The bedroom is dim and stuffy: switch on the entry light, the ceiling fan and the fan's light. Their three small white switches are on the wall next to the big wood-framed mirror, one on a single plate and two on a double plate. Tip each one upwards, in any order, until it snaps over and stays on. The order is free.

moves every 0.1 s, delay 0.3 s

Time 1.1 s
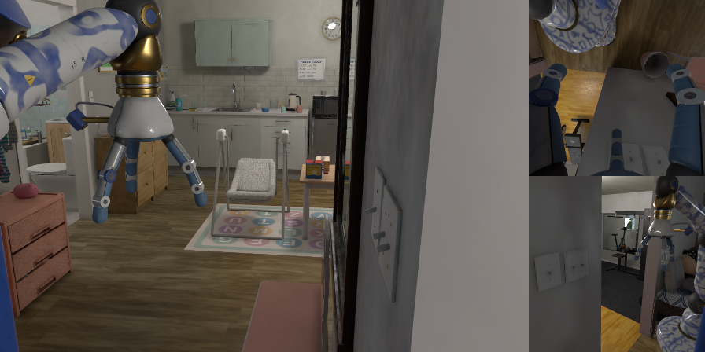C514 R456549408500600500550500586142t500418647i571541647m429541647e414528351

hold
Rt500508503i497498502m503498502
Rt500537510i482491507m517490507
Rt500569507i462482510m536479510
Rt500590489i452477507m546473507
Rt500576476i457479502m541475502
Rt500544479i474486499m525485499
Ri492496499m507496500
Rt500505496i499499499m502499499
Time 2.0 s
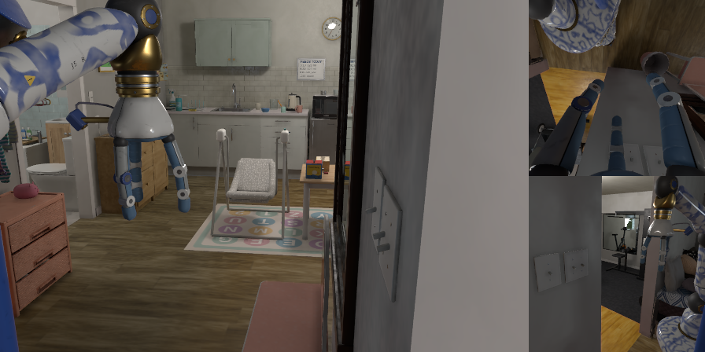C514 R456549408500600500550500586036t500501650i532522657m467519657e414528351

Rt500494504i493494491m505497491
Rt500483510i496494474m508496474
Rt500473514i499495459m501500459
Rt500481508i509502463m495503465
Rt500480509m495505476
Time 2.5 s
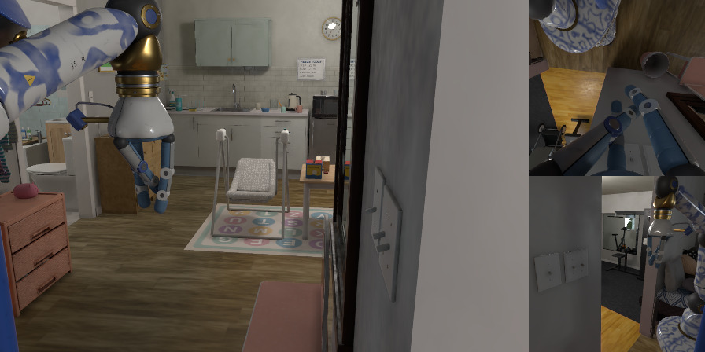C514 R456549408500600500550500586020t500526636i510509651m487507651e414528351

Rt500490503i503504492m499503489
Rt500495501i502502497m498502496
Rt500498500
R509502500500500496500m499501499
R523506501499501491500
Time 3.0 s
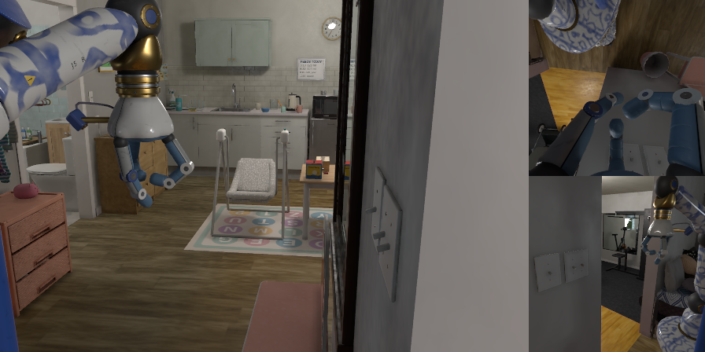C514 R456549408500600500550500586009t500502647i516509610m485509610e414528351

R535509501499501486500
R544512501499501483500
R548513501499502481500
R550514502499502480500
R550514502498501479500
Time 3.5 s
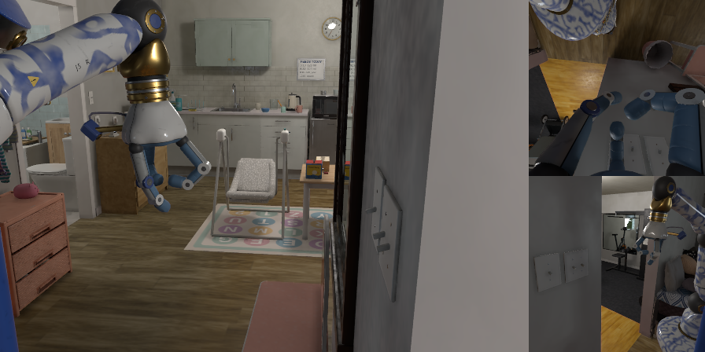C514 R468552408515599499551494586009t500500647i517510608m484510608e415528351

R549513501498501479500
R548513502499501479500
R550514502499501479500
R549514501499501480500
R549514501499501480500
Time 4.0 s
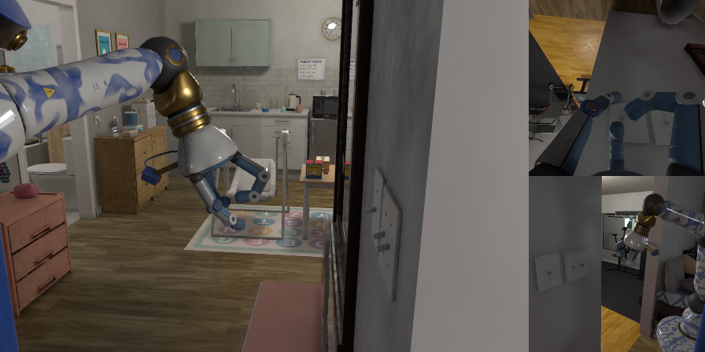C514 R496559409548587494548479585010t500500647i517510608m484510608e416528351

R550514501499502479500
R550515502499501479500
R543513502499501482500
R533510501499500486500
R519506501500500491500
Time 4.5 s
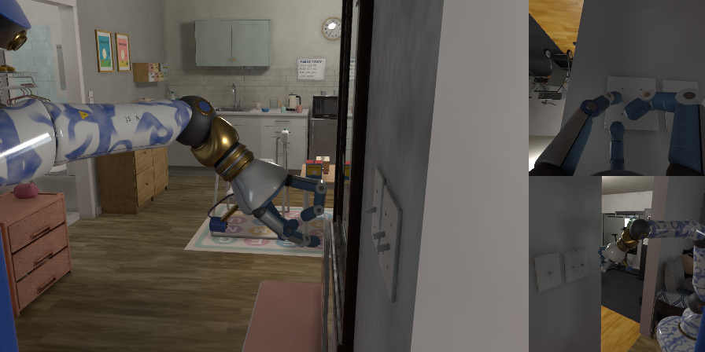C514 R524566409576564490540465584010t500500647i517510608m484510608e424529353

R508502501
hold
hold
R501501500
R506506502
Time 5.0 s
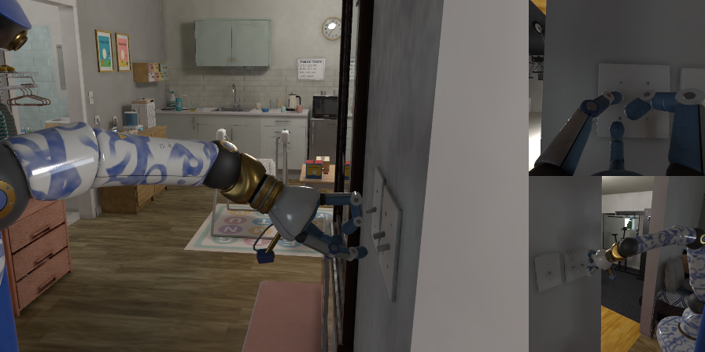C514 R536570410586550489535459585010t500500647i517510608m484510608e429530355

R512511504
R516510503
R516505501
R511499500
R506494500
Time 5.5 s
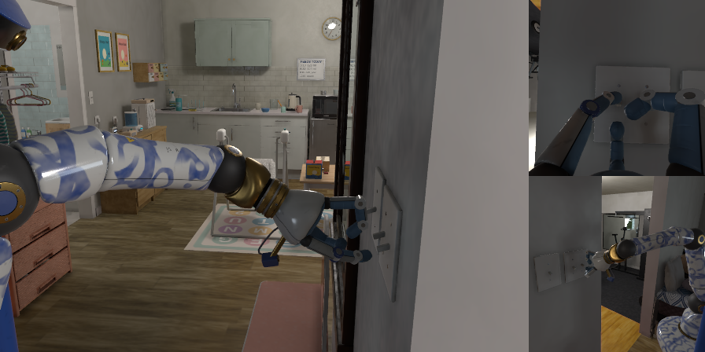C514 R539572411586550489535459585010t500500647i517510608m484510608e432531356

R502489499
R500486499
R500486499
R500488499t500504498
R498495500
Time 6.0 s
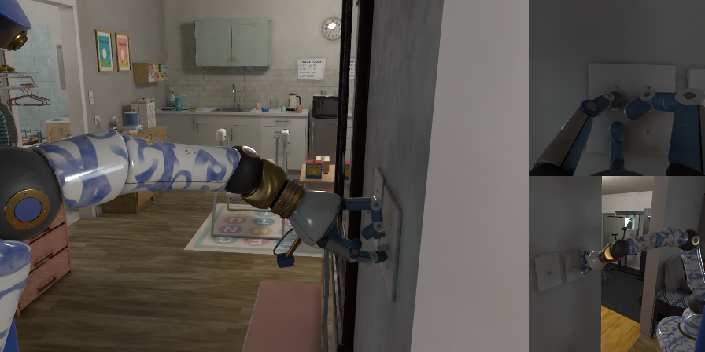C514 R544571411586551489534459585011t500498648i517510608m484510608e436532357

R496498502t500505497
R496506510t500507496
R497514521
R502515528
R508510527t500499501
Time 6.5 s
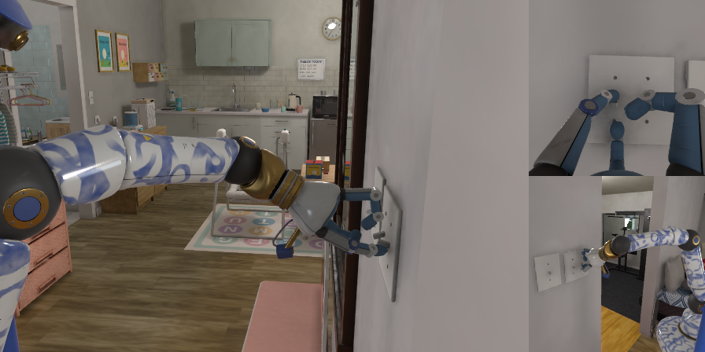C514 R543569412586550489535459584012t500497648i517510608m484510608e436532358

R507501516
R504494507t500498501
R501488502
R500487500
R500487499
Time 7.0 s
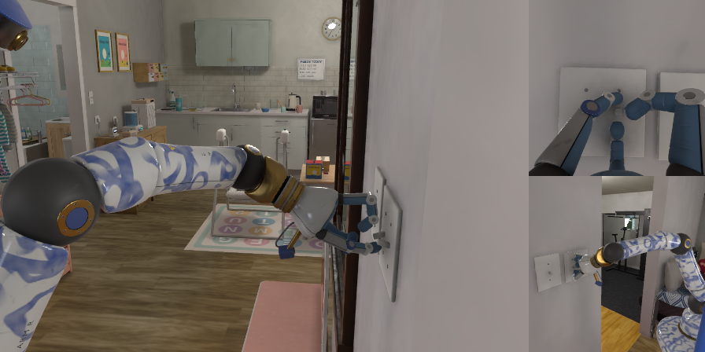C514 R545573424586550489535459585010t500501646i517510608m484510608e444537364

R500487498t500505498
R499495500t500505498
R497497502
R495504514t500508496
R494510531t500509495
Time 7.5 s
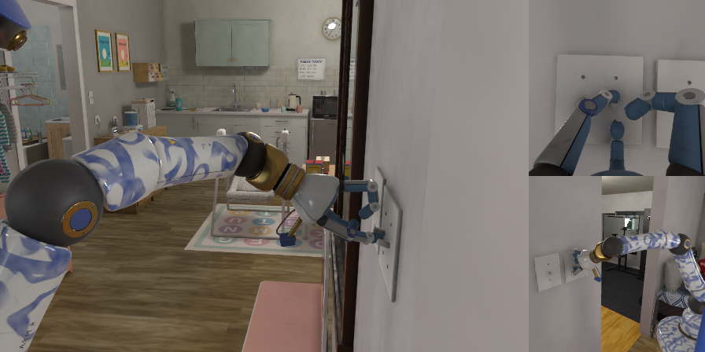C514 R545569425586551489535459585012t500495649i517510608m484510608e444537365

R499511544
R507509547t500499500
R511505545t500497502
R512502541
R509498526
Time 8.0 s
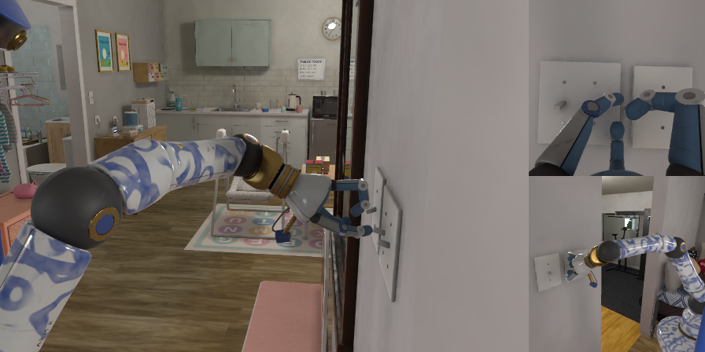C514 R544571436586550489534459585012t500503645i517510608m484510608e448542373

R506493511500499499500
R503488502
R501487500
R500486499
R500487497t500505497
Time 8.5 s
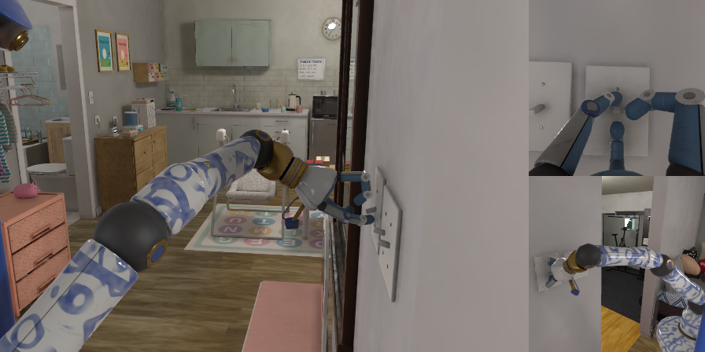C514 R549571453586550489534460585010t500500647i517510608m484510608e455558392

R498494499t500505497
R494494499t500506496
R484492497t500508496
R474487496t500509495
R468479495t500510495
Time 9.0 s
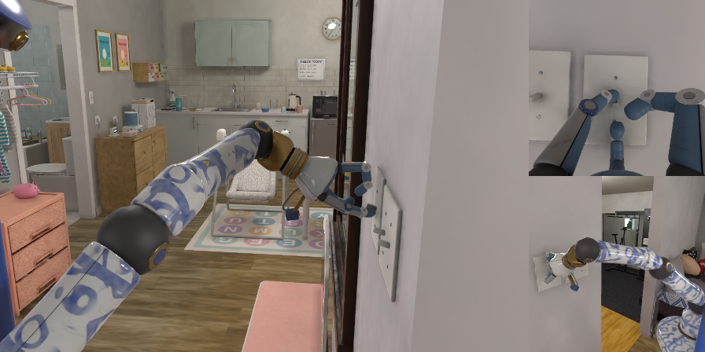C514 R549568454586550489534460585013t500495649i517510608m484510608e454559393

R468477495t500504498
R474479496t500498501
R479482496t500496502
R488489497
R496496499
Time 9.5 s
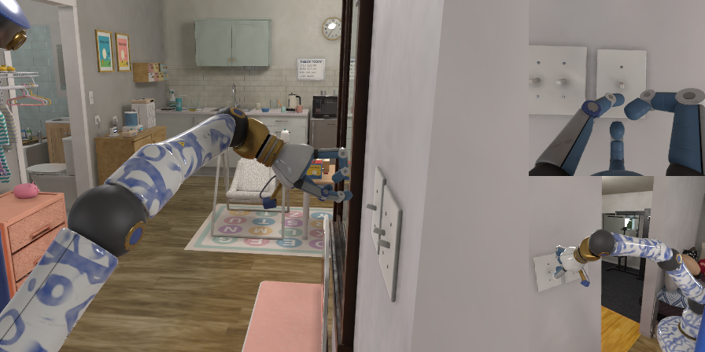C514 R535558452586549490533459585012t500504645i517510608m484510608e446548387

hold
hold
hold
Rt500493503i501501506m498501506
Rt500470508i511506525m488507525
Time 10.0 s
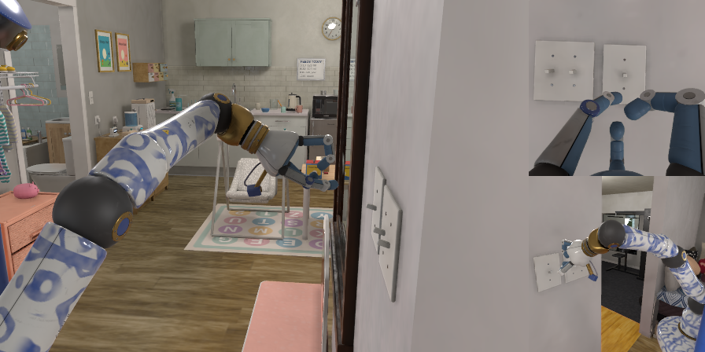C514 R531555451586550490534459585010t500500646i517510608m484510608e445547386

Rt500446508i533519538m466519538
Rt500431498i548528530m452528530
Ri542524513m458524513
Rt500471492i524514500m476514500
hold
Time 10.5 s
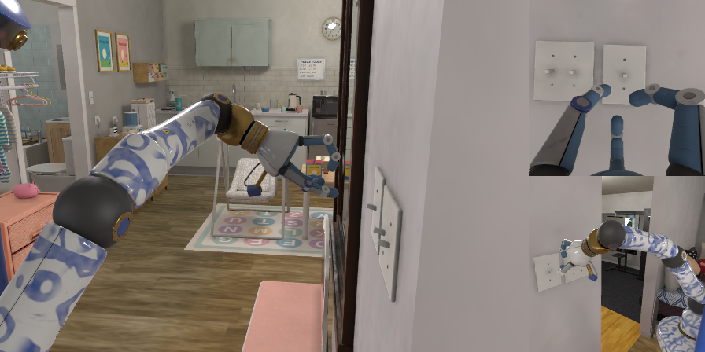C514 R530555451586550489534459585068t500459656i537521642m463522642e445547386

hold
hold
hold
hold
hold
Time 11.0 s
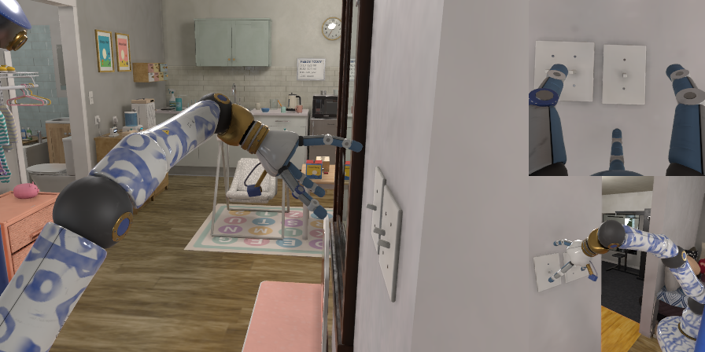C514 R531555451586550489534459585142t500419647i570541647m430541647e445547386

hold
hold
hold
hold
hold
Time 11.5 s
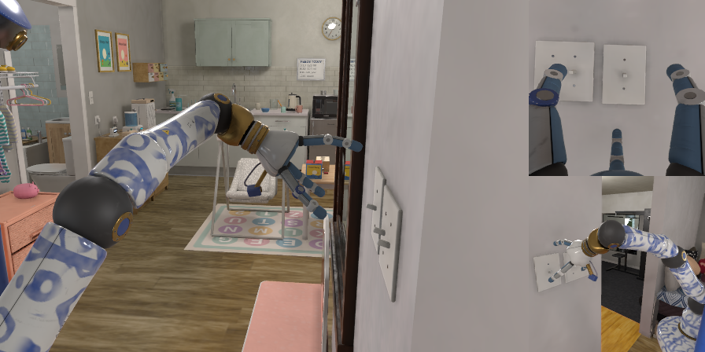C514 R531555451586550489534459585142t500418647i570541647m429541647e445547386

hold
hold
hold
hold
hold
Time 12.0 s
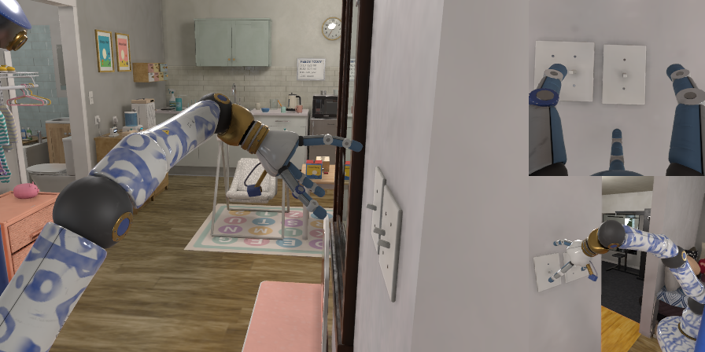C514 R531555451586550489534459585142t500418647i570541647m429541647e445547386

hold
hold
hold
hold
hold
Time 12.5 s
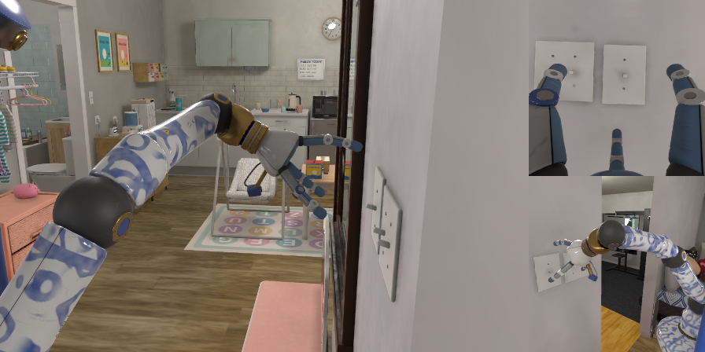C514 R531555451586550489534459585142t500418647i570541647m429541647e445547386

done
